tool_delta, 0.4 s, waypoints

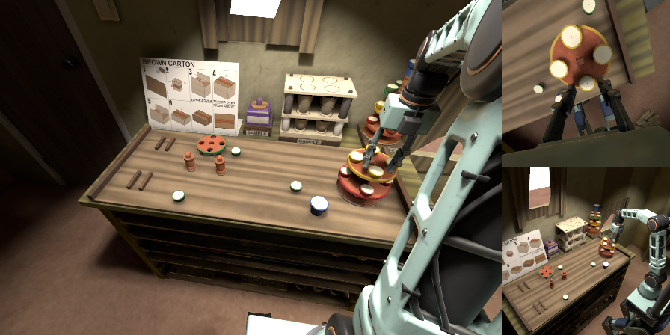R 352 416 433, 0 100 0, 95 0 -32, 51. Base. Head 8 45. Camera 605, 0 71 71, 100 0 0

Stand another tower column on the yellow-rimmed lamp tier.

R493352499500500484500 E500500
